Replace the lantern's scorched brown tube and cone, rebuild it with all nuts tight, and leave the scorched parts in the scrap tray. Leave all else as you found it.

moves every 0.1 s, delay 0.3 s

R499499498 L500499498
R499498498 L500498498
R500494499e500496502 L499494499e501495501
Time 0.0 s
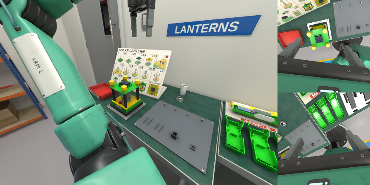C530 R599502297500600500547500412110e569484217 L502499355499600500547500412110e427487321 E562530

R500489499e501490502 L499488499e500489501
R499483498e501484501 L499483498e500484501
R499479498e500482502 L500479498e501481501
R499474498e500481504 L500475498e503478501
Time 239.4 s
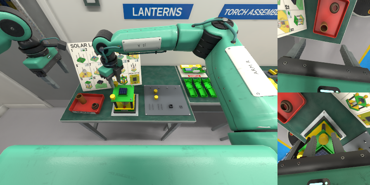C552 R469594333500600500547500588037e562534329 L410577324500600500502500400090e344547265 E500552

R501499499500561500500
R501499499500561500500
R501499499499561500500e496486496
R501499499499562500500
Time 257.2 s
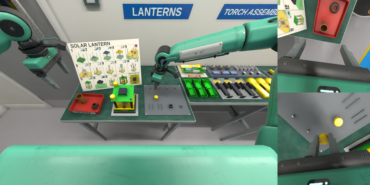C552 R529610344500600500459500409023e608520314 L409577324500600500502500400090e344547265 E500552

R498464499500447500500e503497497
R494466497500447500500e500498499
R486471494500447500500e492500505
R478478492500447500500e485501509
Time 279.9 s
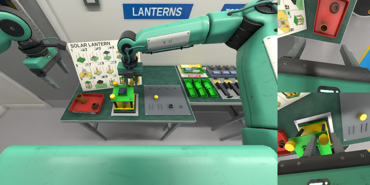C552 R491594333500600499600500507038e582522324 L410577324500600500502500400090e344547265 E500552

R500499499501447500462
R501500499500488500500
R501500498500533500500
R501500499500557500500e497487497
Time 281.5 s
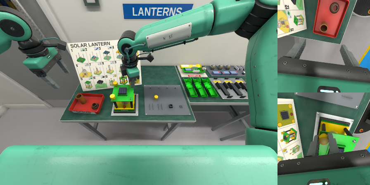C552 R491594334499600500527500404023e579512320 L409577324500600500502500400090e344547265 E500552

R500500498499561500500
R500500498499561500500e485479488
R500500499499562500500
R500500499499562500500
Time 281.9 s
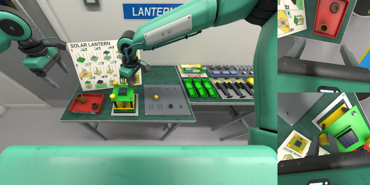C552 R491594334499600500441499419023e575503316 L409577324500600500502500400090e344547265 E500552

R500500499499562500500
R501500498499562500500e476477482
R500500498500562499500
R500500499500563499500
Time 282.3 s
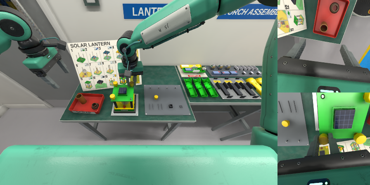C552 R491594334499600500400499495023e569494310 L409577324500600500502500400090e344547265 E500552

R500500499500559500500
R501499500500538500500
R501499500500515500500
hold
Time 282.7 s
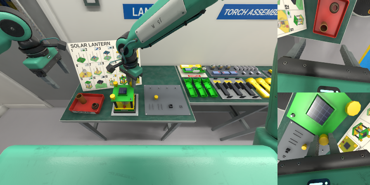C552 R491594334500600500434500575024e559484302 L410577324500600500502500400090e344547265 E500552

hold
R501499499500500500515
hold
hold
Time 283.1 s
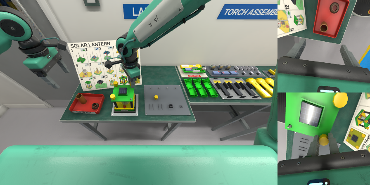C552 R491594334500600500452500588023e555481298 L410577325500600500502500400090e344547265 E500552

R501499499
R501499499500497500500
R501499499500479501500
R501499499501458501500
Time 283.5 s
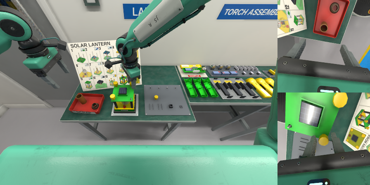C552 R491594333500600500452500588038e555481298 L410577324500600500502500400090e345547265 E500552

R502500499501448501500
R501500499500447500500
R501499499500447500500
R500499499501447500500
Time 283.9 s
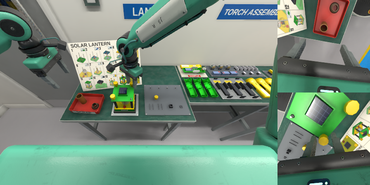C552 R491594333499600500416499554038e562486304 L410577324500600500502500400090e344547265 E500552

R501499499501447501500
R501499499500450501462
R502500499500468500500e507512508
R501500499
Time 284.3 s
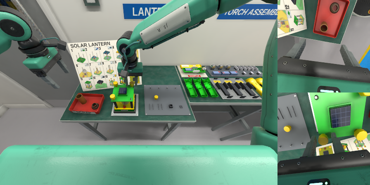C552 R491594333500600500401500488038e568493309 L410577324500600500502500400090e344547265 E500552

hold
R501500499500503500500
R501500499500522500500
R500500499500542500500
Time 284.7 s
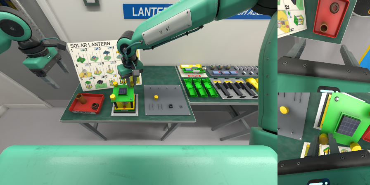C552 R491594334500600500412500452023e572498313 L410577324500600500502500400090e344547265 E500552

R500500498500553500500
R500500498500555500500e481480485
R499500498499555500500
R499499499500555500500
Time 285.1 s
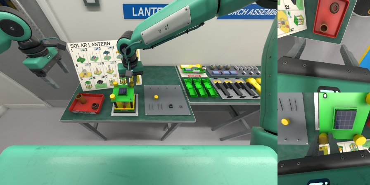C552 R491594334500600500401500489024e569495311 L409577324500600500502500400090e344547265 E500552

R499499499500556500500
R500499499500552500500
R500499500500534500500
hold
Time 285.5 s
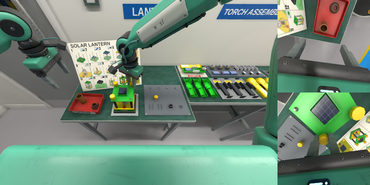C552 R491594333500600500428500570024e559485302 L409577324500600500502500400090e344547265 E500552

hold
hold
R501499500500501501515
hold
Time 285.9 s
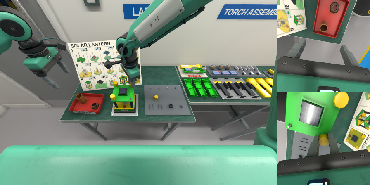C552 R491594333500600500451500587023e556482299 L410577325500600500502500400090e344547265 E500552

R500499500
hold
R501494499
R501484498
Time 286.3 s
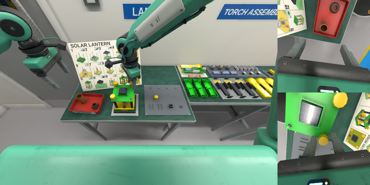C552 R491594334500600499452500588038e556482299 L410577324500600500502500400090e344547265 E500552

R507478498501496500500
R517477498501487500500
R530483498500473500500
R543491498500459500500e552508504
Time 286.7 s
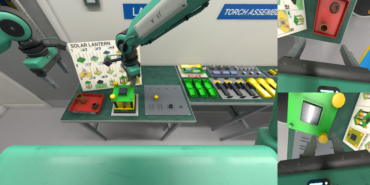C552 R492589333500600500450500587038e559480297 L410577324500600500502500400090e345547265 E500552

R551498497500450500500e561514505
R553500497500447500500e564520504
R551506497500447500500e561525504
R546516497501447500500e554530506
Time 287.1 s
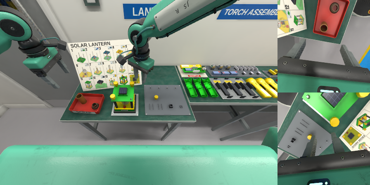C552 R505584333500600500418500557038e573480297 L410577324500600500502500400090e345547265 E500552

R535529497501446500500e541533511
R520541498500446500500e522536519
R509547499500449499500e509536524
R502548499500453500500e501535525
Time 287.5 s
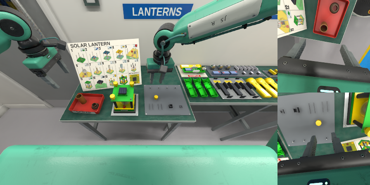C552 R526591332499600500404499472038e603494300 L409577324500600500502500400090e344547265 E500552

R501540498500465500500e500532521
R501529498501483500500e503530516
R501517499e505523510
R501507499
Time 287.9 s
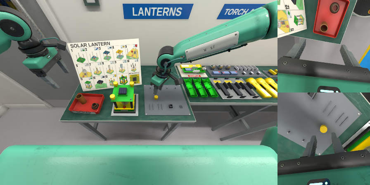C552 R528609332500600499438499422038e605505307 L409577324500600500502500400090e344547265 E500552

hold
hold
hold
R501507500
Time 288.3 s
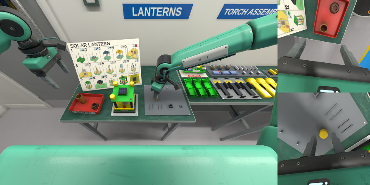C552 R528616332500600500445500417038e607514312 L409577324500600500502500400090e344547265 E500552

R501515500499501500500
R501518499
R500515499
R500509498
hold
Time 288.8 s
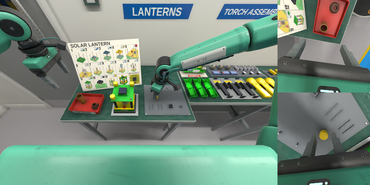C552 R528619332500600499444500417038e606516313 L409577324500600500502500400090e344547265 E500552

hold
R501499499501500500462
hold
hold
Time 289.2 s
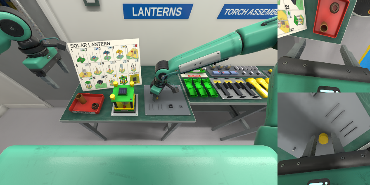C552 R528623332500600499444499417038e605518315 L409577324500600500502500400090e344547265 E500552

hold
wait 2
R501489499
R501478499500497500500
R501468499500486500500
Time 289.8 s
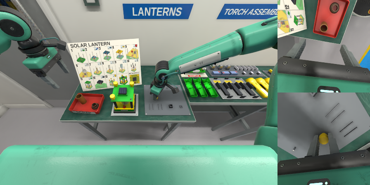C552 R528623332500600500444500417023e605518314 L409577324500600500502500400090e344547265 E500552

R501464500500473500500e510489489
R501462500500459500500e510492490
R501463499499450500500e512495491
R501463499499446500500e511497492
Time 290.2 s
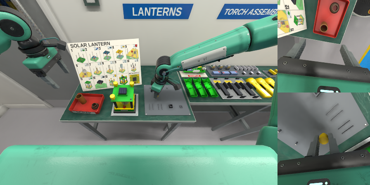C552 R528615332500600500451500413023e607515312 L409577324500600500502500400090e344547265 E500552

R500463499500446500500e510500494
R497463497500446500500e506500496
R492466494500445500500e500500500
R483473490500445500500e492499505
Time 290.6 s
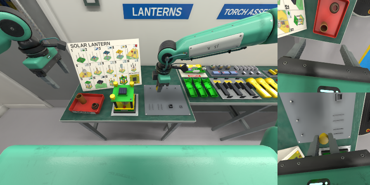C552 R528599332500600499517499401023e612512307 L409577324500600500502500400090e344547265 E500552

R476481486500446500500e484501511
R471489483500446500500e479506516
R469495482500445500500e476508518
R468499482500445500500e473510519
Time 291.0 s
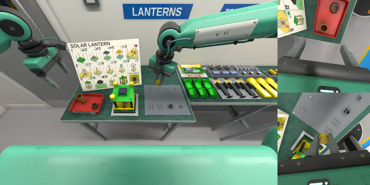C552 R523585329501600500588499452023e610511308 L409577324500600500502500400090e344547265 E500552

R468500481500446501500e472510518
R468500481500446501500e471510517
R469499481500446500500e470510516
R469500482500446500500e468513516
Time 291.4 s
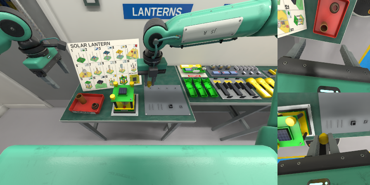C552 R511583323501600500598499520023e602514314 L409577324500600500502500400090e344547265 E500552

R471500483500450500500e470512514
R479504487500463501500e477511510
R487507491500479501500
R495505495500491501500
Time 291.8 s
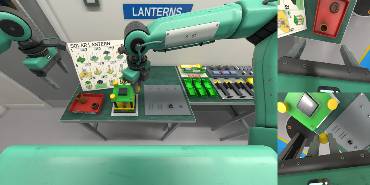C552 R496583314501600501546499589023e586519322 L409577324500600500502500400090e344547265 E500552

R500501498500497500500
hold
hold
R501503499
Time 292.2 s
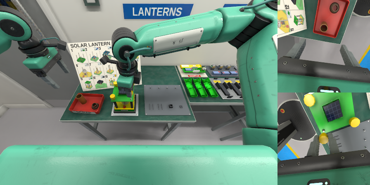C552 R491585311500600501519499598023e582521324 L410577324500600500502500400090e344547265 E500552

R501506500
R501510499
R501511499
R501510499
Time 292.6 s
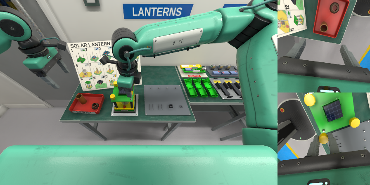C552 R491585311500600500519500598023e582521324 L410577324500600500502500400090e344547265 E500552

R501508499
R501508499
R501507499
R501504499
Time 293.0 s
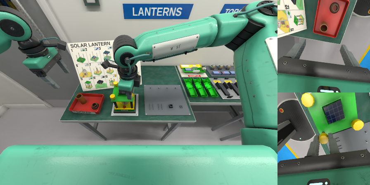C552 R491590311500600500519500598023e582524325 L410577324500600500502500400090e344547265 E500552

R501502499500504500500
R501502499500525500500e499494498
R501502499500548501500
R501502499500559501500e498485495
